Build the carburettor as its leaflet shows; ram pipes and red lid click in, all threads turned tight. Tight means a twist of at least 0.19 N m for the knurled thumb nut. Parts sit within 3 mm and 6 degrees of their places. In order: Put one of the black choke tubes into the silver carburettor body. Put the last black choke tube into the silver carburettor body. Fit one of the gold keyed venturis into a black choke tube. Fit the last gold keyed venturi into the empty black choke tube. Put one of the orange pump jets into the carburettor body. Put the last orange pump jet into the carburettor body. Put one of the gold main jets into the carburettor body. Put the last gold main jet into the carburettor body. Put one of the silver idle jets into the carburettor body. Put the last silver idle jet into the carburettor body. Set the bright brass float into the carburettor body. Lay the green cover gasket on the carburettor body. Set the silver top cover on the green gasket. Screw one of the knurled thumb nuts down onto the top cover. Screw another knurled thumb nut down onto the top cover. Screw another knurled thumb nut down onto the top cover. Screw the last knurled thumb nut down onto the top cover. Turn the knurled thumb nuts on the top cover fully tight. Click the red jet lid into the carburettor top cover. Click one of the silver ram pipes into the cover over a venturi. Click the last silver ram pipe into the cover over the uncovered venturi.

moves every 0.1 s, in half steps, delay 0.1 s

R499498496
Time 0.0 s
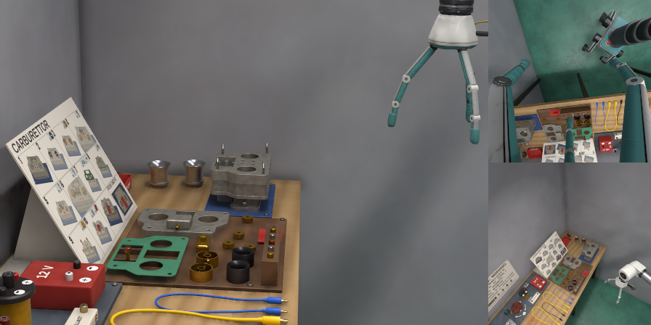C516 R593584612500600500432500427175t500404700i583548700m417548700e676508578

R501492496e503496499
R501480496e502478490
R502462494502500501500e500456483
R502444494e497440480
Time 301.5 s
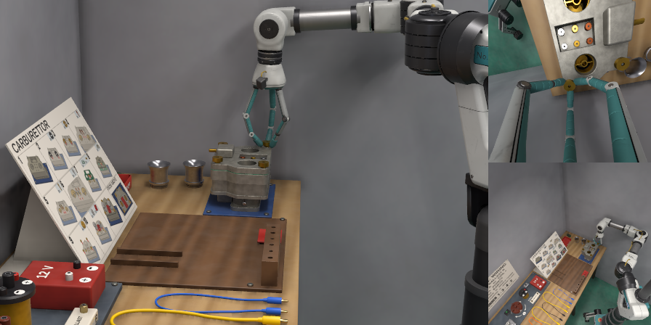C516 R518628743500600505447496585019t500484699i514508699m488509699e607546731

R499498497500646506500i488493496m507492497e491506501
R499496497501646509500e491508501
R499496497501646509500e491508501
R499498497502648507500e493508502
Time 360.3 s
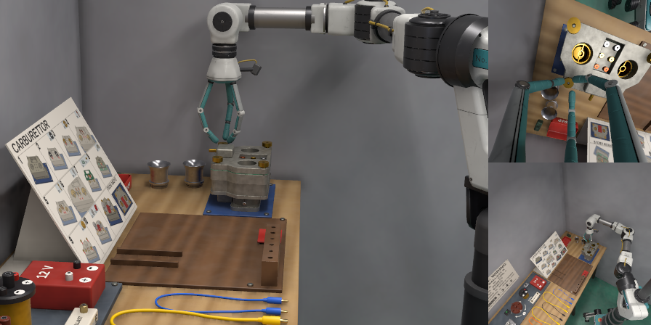C516 R490623737500600500477500403027t500480699i519504699m485515699e580549731

R497484444500418500500i500505500m497497500
R496492437500410500500m497498500e484504498
R496496437500406500500i500502500e484508498
R496498437500406500500e482506498
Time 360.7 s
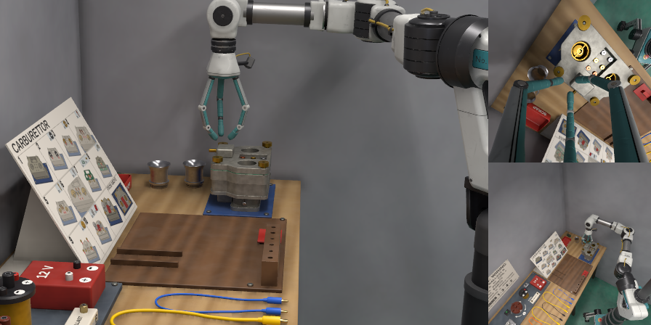C516 R489620728500600500526500403030t500479699i519510699m482512699e579549731

R497498437500406500500e482504498
R496498435500406500500m500499500e480502497
R496498435500406500500e480502497
R497504439500412500500e478500496
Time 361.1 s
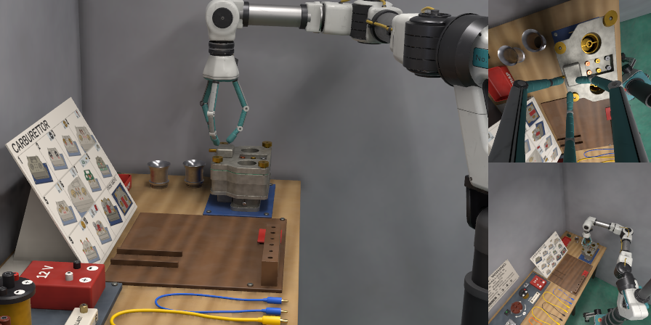C516 R488620717500600500575500434030t500479699i519510699m481511699e577549731

R497510445500422500500e478504496
R497518461500442500500
R499524474500460500500
R503520486
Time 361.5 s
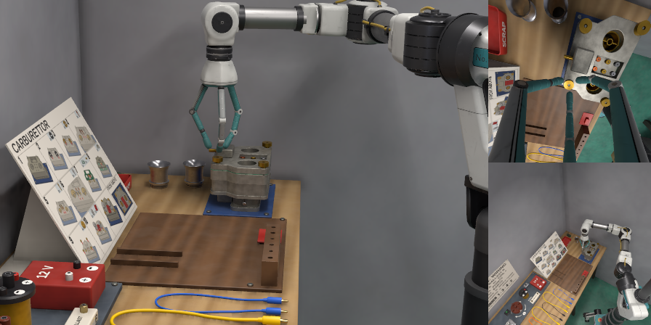C516 R487622708500600501596500472030t500479699i519510699m481511699e574549730

R503510492498492499500
hold
hold
hold
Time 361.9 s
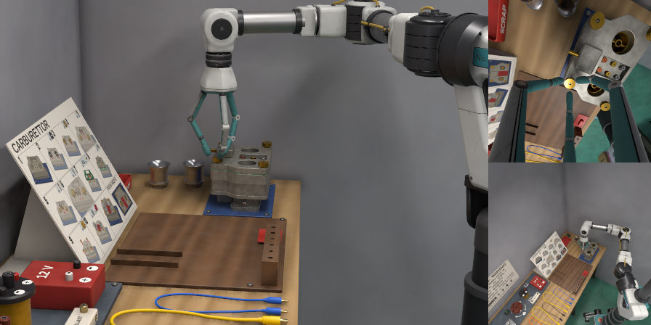C516 R487625707500600500598500478030t500479699i519510699m481511699e574549730

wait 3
R503510499
R504520499t500502500i498500500m502499500
R504520499t500504500i496498500m504498500
R503510499
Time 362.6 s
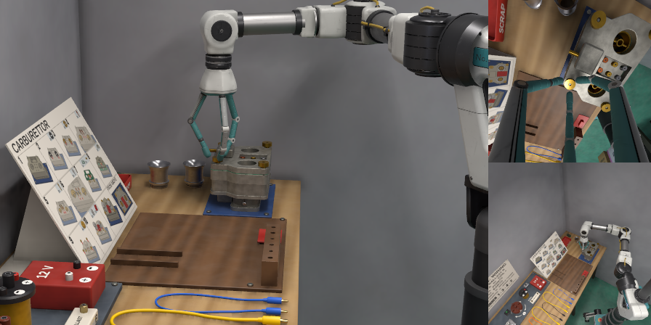C516 R487627707500600500598499478028t500480699i518510699m482510699e574549730

Rt500504500i496498500m504498500
Rt500504500i496498500m499500500
Rt500500501i501500500m499500500
Rt500504498i493496497m508495497
Rt500510496i486492494m515491494
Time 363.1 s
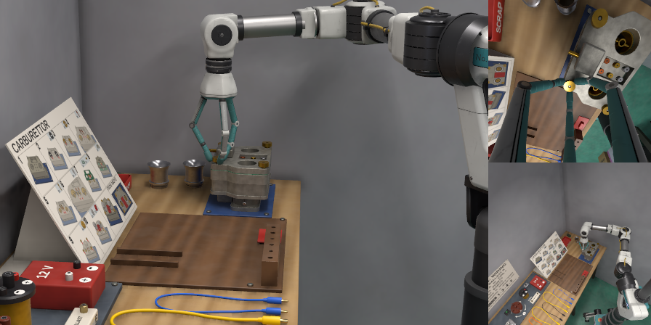C516 R487628707500600500598500478019t500484699i514508699m486509699e574549730

Rt500508497i489493496m511493496
Rt500509497i488493496m512492496
R501496498500506500500t500510497i487492496m513492496
R501496498500536500500i487491495m514491495
R501496498500570500500t500511497i486491495e500500500
R503496499502596501500
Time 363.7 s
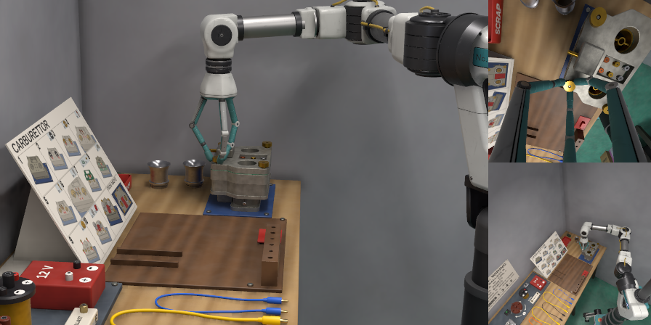C516 R487628707500600500594499467019t500484698i514507699m487510699e574549730

R503496499502606501500t500512496i483492494m513487494e500502500
R503496499500608500500i481493493
R502498501500602500500t500514495i478493492m514485493e500504500
R504498499500572500500i476494491m514486493
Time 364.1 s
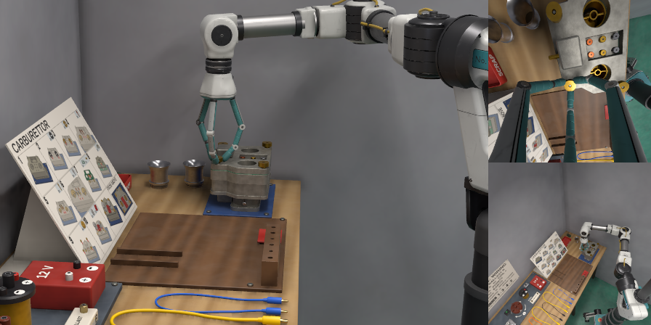C516 R487628707500600500557500418018t500485699i516505699m488509698e574549730

hold
Ri477497492m515483492
R501496498500502500500i478499493
hold
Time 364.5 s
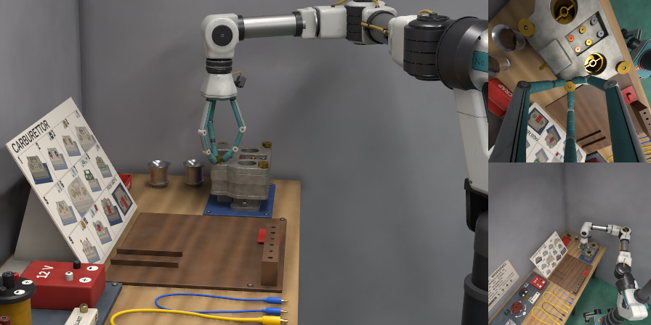C516 R488628707500600500536500407017t500485698i514503698m488510699e574549730

Rt500510497i484497495m512487495
Rt500503499i494500499m504495499
R501494496t500499500i501500500m499500500
Rt500499500i501501500m499500500
R501492496i499500500m500499500
R503480497i499501500m500500499
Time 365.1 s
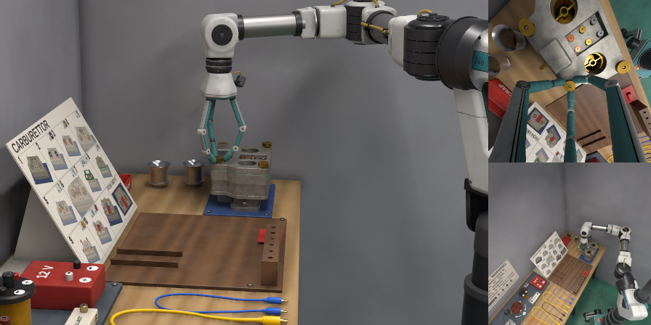C516 R487628707500600500536500407022t500483698i517503699m486511699e574549730

R505466491500502500500t500499500i500501500m499500500
R515466478500506500500i500501499
R526476458500510500500t500498500i502503499m498500500
R539494433500516500500t500498500i501504500m497500500
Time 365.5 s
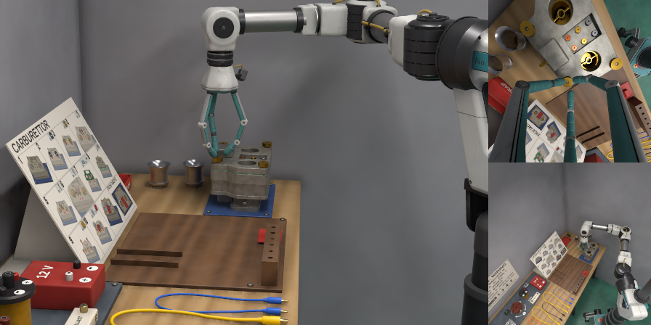C516 R489623704500600500533500406023t500482698i517505698m485511699e575548730

R551510412500522500500t500498501i501504501e510502502
R560528401500526500500t500498501i500503501e506504500
R562540395500526500500i500502501m499499501e502508501
R562548395498526499500e496504501
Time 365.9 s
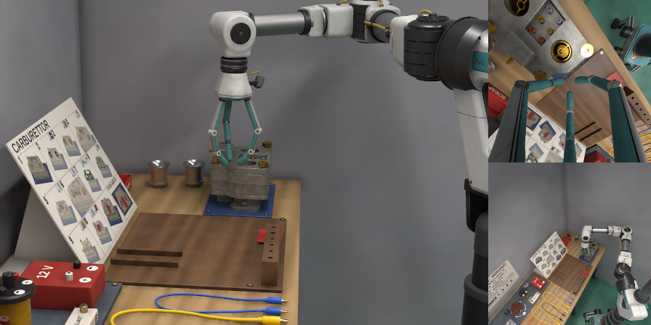C516 R498627688500600501520501402028t500480699i518509699m483511699e577548731

R560548394498526499500i500501500e487504500
R562550395498526499500e476500496
R564550396498526499500e469506493
R557546402498526499500
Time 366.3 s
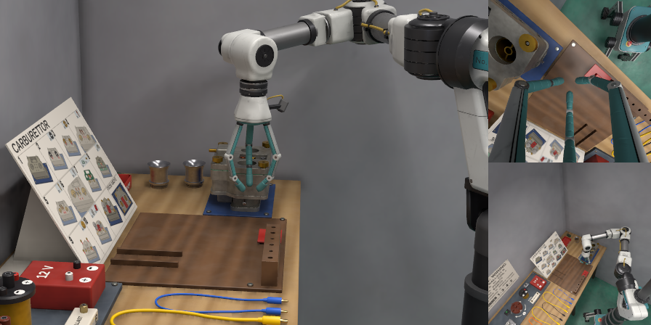C516 R509637670500600501504501400028t500480699i518510699m482510700e572549730

R551542412498524499500
R539540435498516499500
R526538458498510499500
R514526480
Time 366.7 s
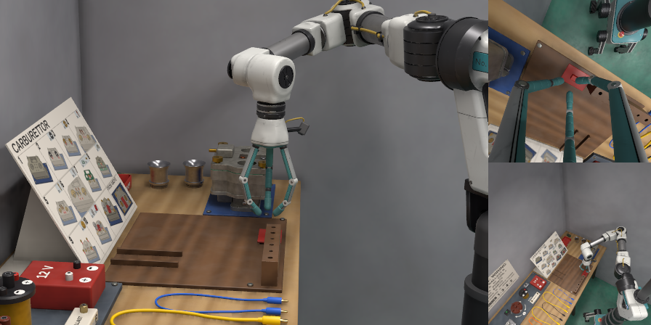C516 R516644657500600500493500400028t500480699i518510699m482510700e565550728

hold
hold
hold
hold
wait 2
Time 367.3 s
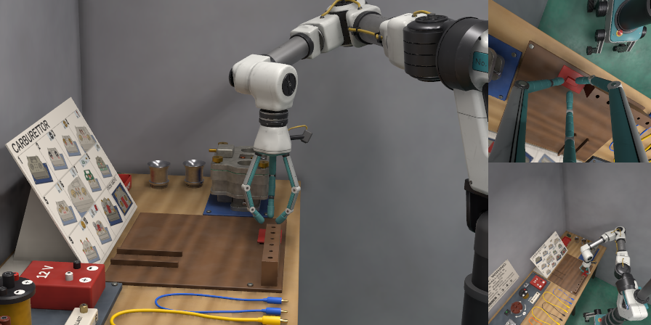C516 R517646656500600500492500400028t500480699i518510699m482510700e564550728

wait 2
R503512499
R503526499
R503536499502502501500
R503536497t500502500i498499500m503498500
R503524497t500505500i496498500m505497500
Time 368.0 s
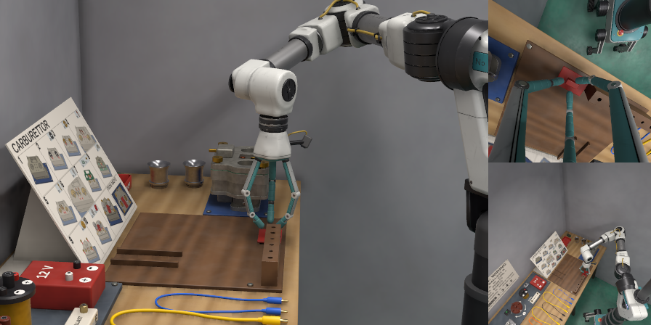C516 R517651657500600500491500400028t500480699i518510699m482510700e562550727

R503512497m505497500
Rt500505500i496498500m505497500
Rt500505500i496498500m505497500
Rt500499500i501500500m505497500
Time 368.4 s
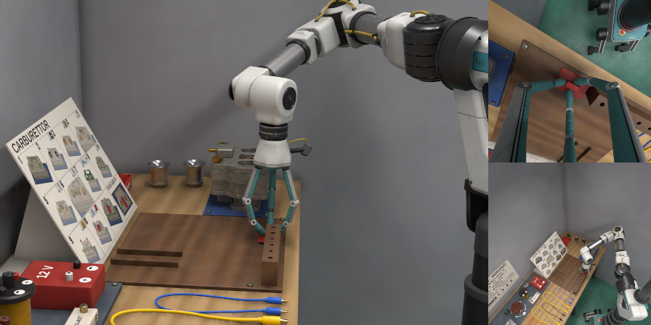C516 R517653656500600500491500400018t500485700i514508699m488507700e561550727

Rt500499500i501500500m505497500
Rt500505498i496497498m504498498
Rt500511497i488494496m510494496
Rt500515495i481490493m516491492
Rt500515495i481489493m517490492
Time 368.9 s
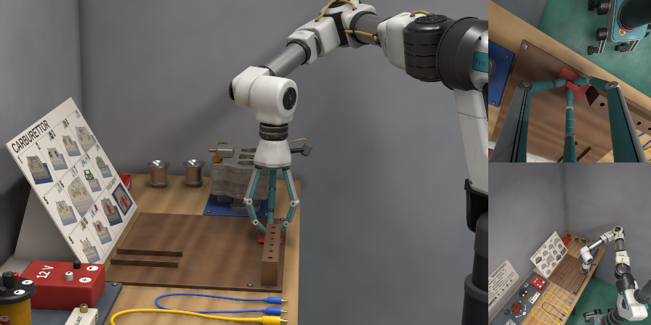C516 R517653656500600500491500400013t500487699i513508699m491505699e561550727

R501492498
R501482498t500513496
R503454499m517491493
R504428501500498500500i482490493e534502510
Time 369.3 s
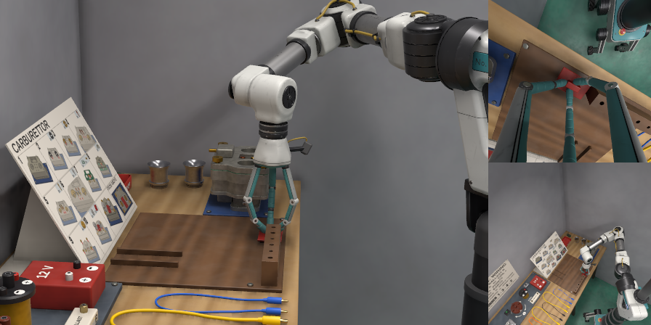C516 R517651656500600500491500400012t500487699i513507699m491505699e562549727

R502410513500490500500
R497406533500476500500
R492412563500456500500
R487420587500440500500e589494518
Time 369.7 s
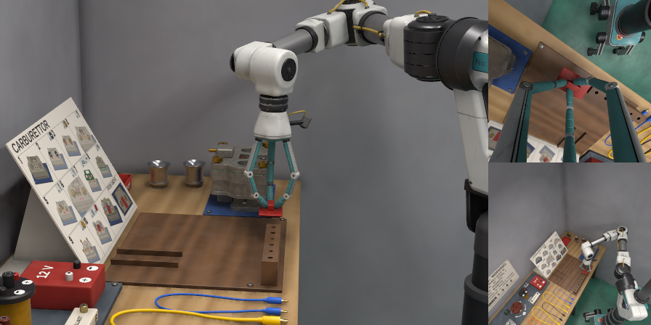C516 R516635662500600500504500400012t500487699i513508699m491505699e572549730

R486428603500428500500e589496513
R485432610500422500500e578498507
R486442614502418501500e573498505
R482452619502416501500e561498503
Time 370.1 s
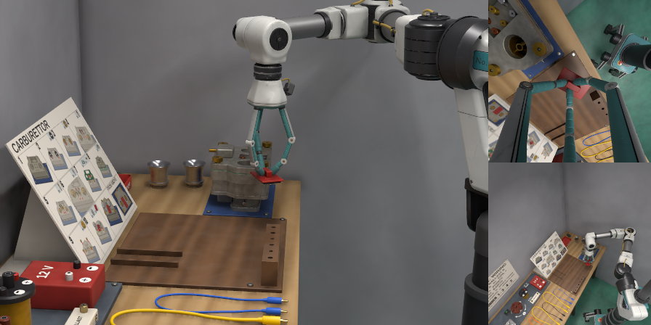C516 R513623681500600499547499412012t500487699i513508699m491505699e586548732

R482466624502412501500e549500501
R481480627502410501500e540498500
R481488627502408501500e528502500
R482492624502410501500m518492493e515504499
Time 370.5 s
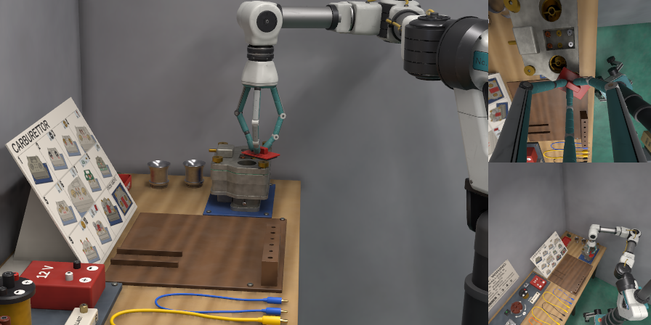C516 R510619703500600499585499448012t500487699i513508699m491505699e594548732

R484498607502420501500
R487508587502436501500
R492524557502458501500
R495536530502476501500
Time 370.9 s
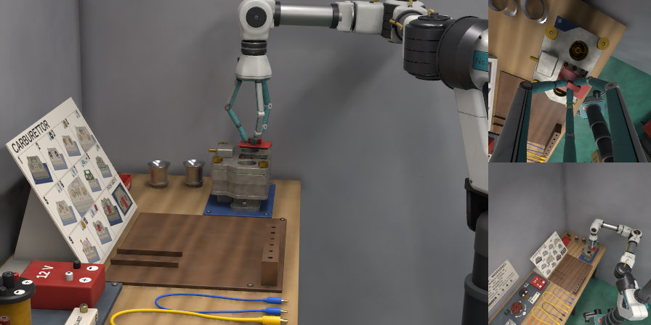C516 R507620720500600499599499487012t500488699i513508699m492505699e596548732

R498530510
R500514500i481490493
hold
R501498496502500501500
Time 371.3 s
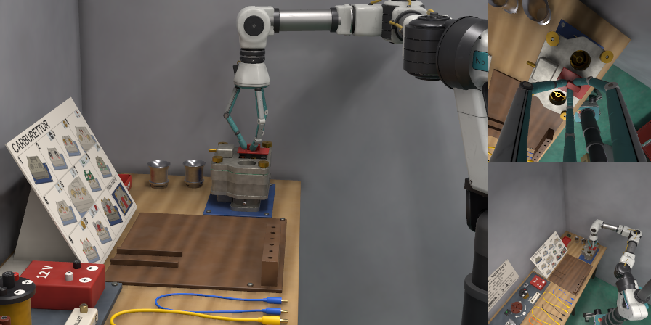C516 R507625722500600499600500491012t500488699i513508699m492506699e596549732

hold
hold
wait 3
R499502496497498501500i480491492m518492493
R498506493496498501500
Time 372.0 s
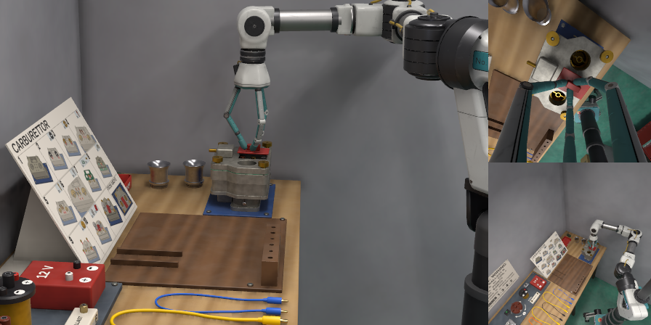C516 R507625722500600500600500491012t500488699i513508699m492506699e596549732

R500512494496498501500
R499514496e496512501
hold
R501504498i481490492m517493493
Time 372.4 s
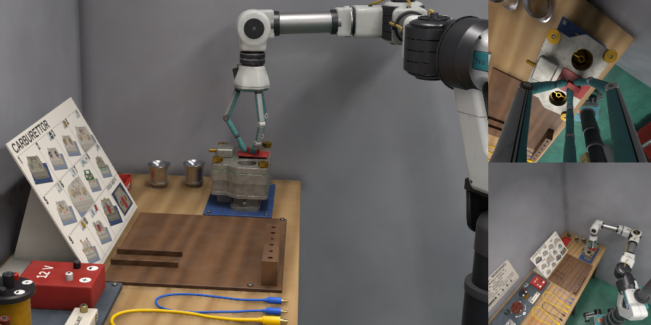C516 R507627721500600498600500492012t500488699i513509699m491506699e596550732

hold
hold
R501506498
R501510498
R501516498
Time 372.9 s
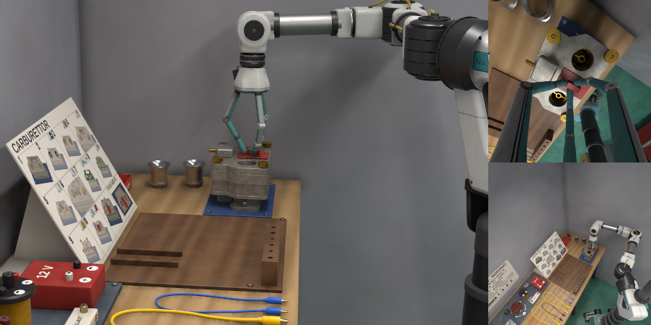C516 R507627721500600498600500492012t500488699i513509698m491506699e596550732

R501522498
R501526498
R501530498i483489494m516490493
hold
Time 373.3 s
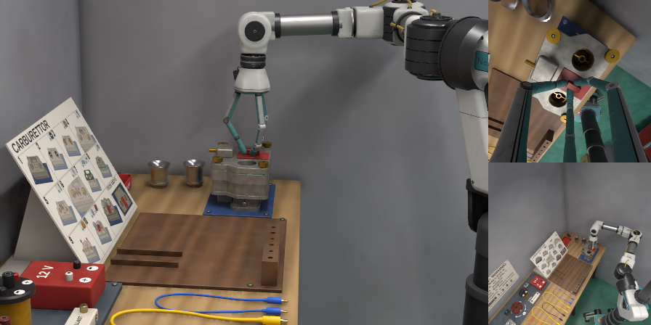C516 R506628721499600498600501492012t500488698i513509698m492506698e596550732

hold
hold
R500520500
R500512500
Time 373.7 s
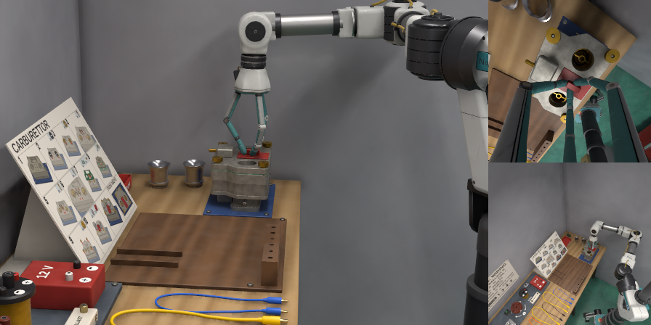C516 R507628721499600498600501492012t500488698i513508698m491506698e596550732

R500502500
R500494500
R501492498e500506500
hold
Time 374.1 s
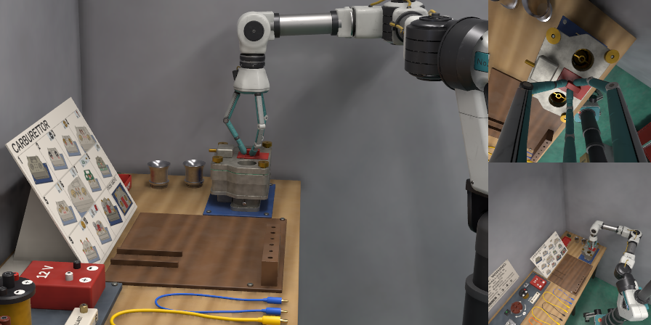C516 R506627721500600498600500492012t500488699i512508698m491506699e596550732

hold
R501494498
hold
hold
R501496498t500506498i491495497m509495497
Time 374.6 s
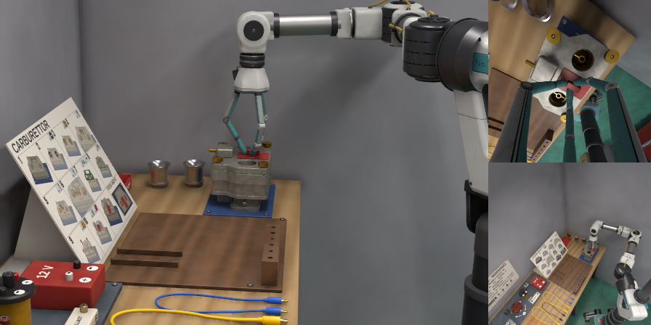C516 R506627721500600498600500492014t500488699i513509699m490506699e596550732

R501498498t500499500i500501500m500500501
Ri501501500m499501500
Rt500498500i501501500m499501500
Rt500498500i501501500m499501499
Rt500497500i502501500m498501499
Rt500495500i505502500m495503500
Rt500495500i506502500
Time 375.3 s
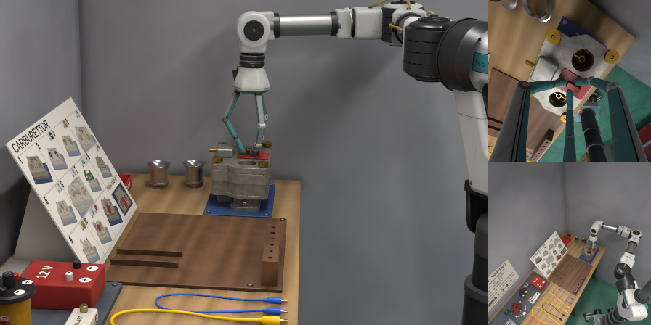C516 R506627721500600498600500492021t500483699i516510699m487508699e596550732

Ri506502501m496502501
R501494496i505502501
R501480496
R500464500t500496501i506503501m496502500
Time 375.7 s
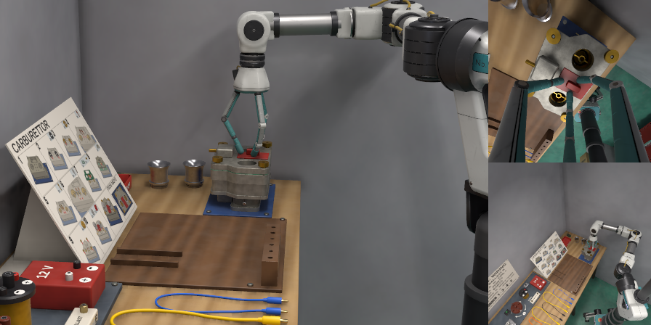C516 R506627721500600498600500492030t500480699i522513699m483510699e596550732

R491458507503508499500t500490501i507504500m491505500
R476460519503518499500t500485500i510506500m487507500
R450474537505536498500t500483500i513507500m485509500e442494500
R429486555508552496500i508505500e420500498
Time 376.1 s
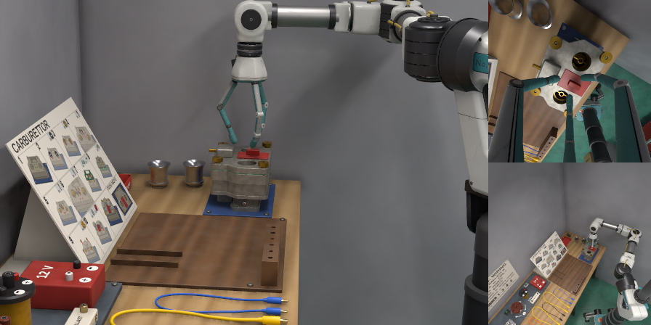C516 R503620724500600499598500483059t500464699i533519700m470517700e592548732

R413494568511562498500i503502500e404500495
R410496571511566498500m498501500e402500490
R421504565511558500500
R433514554510550502500
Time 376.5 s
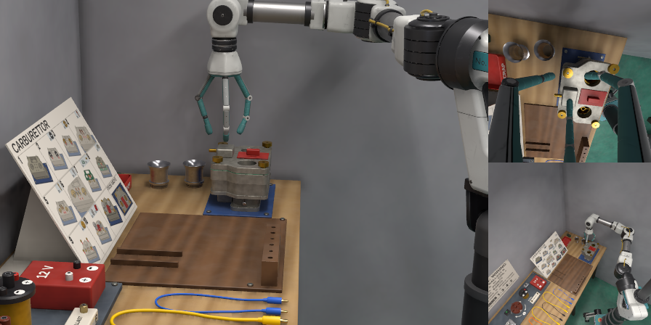C516 R488620737503600504585499447070t500459700i536521700m464521700e576548731

R442532547510544502500
R446548544510542502500
R447562545510540502500
R448568543509538503500
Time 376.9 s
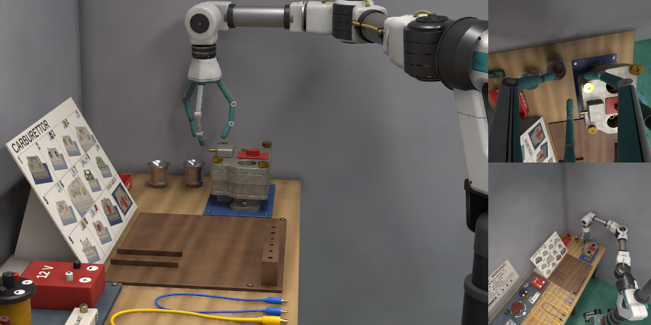C516 R477628746505600508568503427070t500459700i536521700m464521700e564549728

R460562532508530503500
R476550519506520502500
R491530507
hold
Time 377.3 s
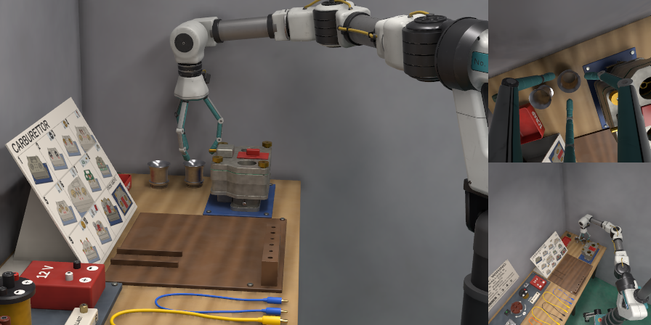C516 R471638751505599511557506418070t500459700i536521700m464521700e556550725

hold
hold
hold
hold
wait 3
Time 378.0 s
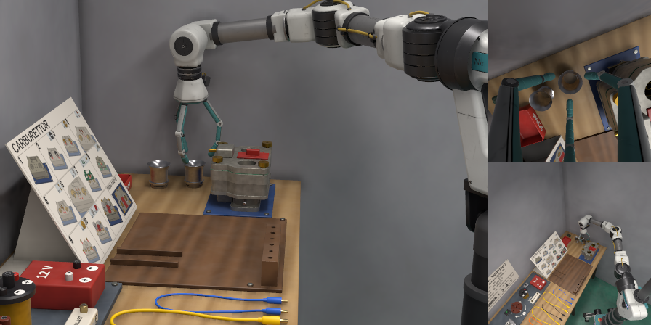C516 R471638751505599511557506418070t500459700i536521700m464521700e556550725

R503510497
R505526498
R505540498
R505544498
R504540495
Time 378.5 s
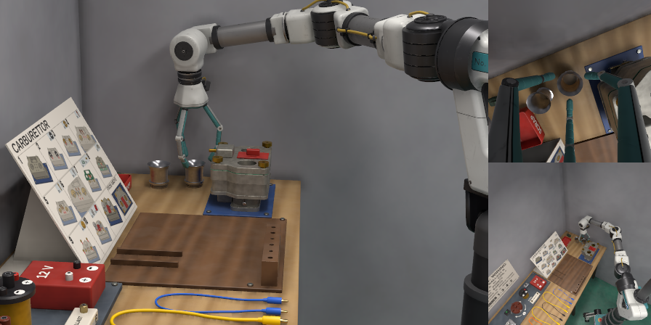C516 R472643751505599511557506418070t500459700i536521700m464521700e555550724

R504534495t500503500i497498500m502498500
R504522495t500505500i495497500m504497500
R503512497t500505500
Rt500505500i495497500m505498500
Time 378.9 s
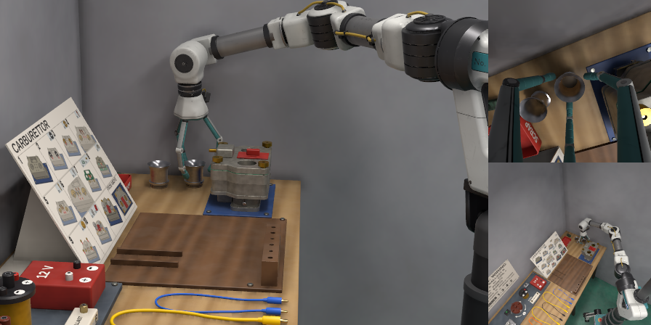C516 R472649751505599511557506418063t500462700i533519700m467519700e553551724

Rt500505500i495497500m505498500
Rt500505500i495497500m505498500
Rt500506500i495497500m504497500
Rt500506500i495497500m504497500
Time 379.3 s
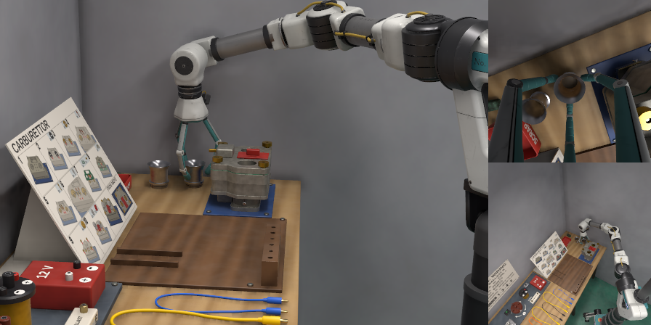C516 R472650751505599511557506418050t500469700i527516700m472516700e553551724

Rt500506500i495497500m504497500
Rt500506500i495497500m505498500
Rt500502499i498499499m502499499
Rt500514496i482489494m517490495
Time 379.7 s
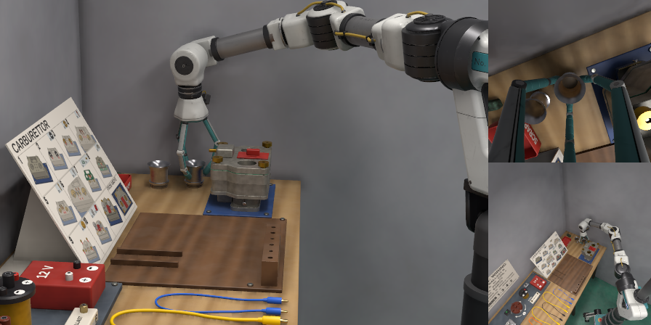C516 R472650751505599511557506418042t500474700i524514700m475515700e553551724

Rt500526491i467480486m532481487
Rt500535486i456474478m543475479
Rt500534487
Rt500532488
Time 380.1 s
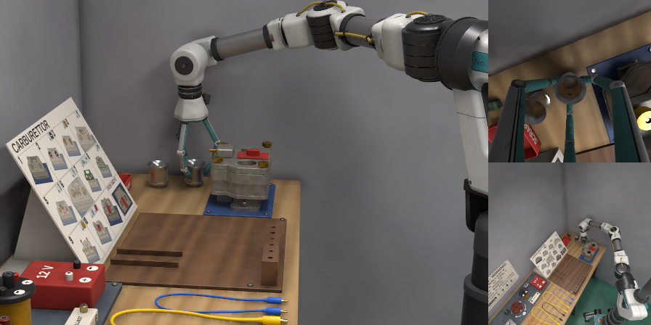C516 R472650751505599511557506418038t500477698i522514699m477514699e553551724

R505496498
hold
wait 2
R503488497
R505478498
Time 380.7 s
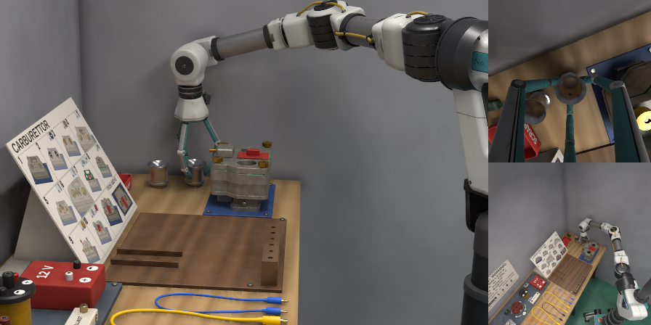C516 R472650751505599511557506418038t500477698i522514699m477514699e554551724

R510456495e509502505
R516434491e521502508
R524408486
R533392485
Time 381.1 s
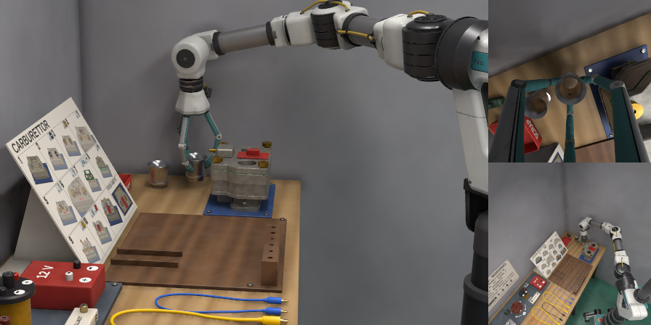C516 R473642750505599511557507418038t500477698i522514699m477514699e559550726

R538384482
R540386483
R538402484
R535420485e521494506
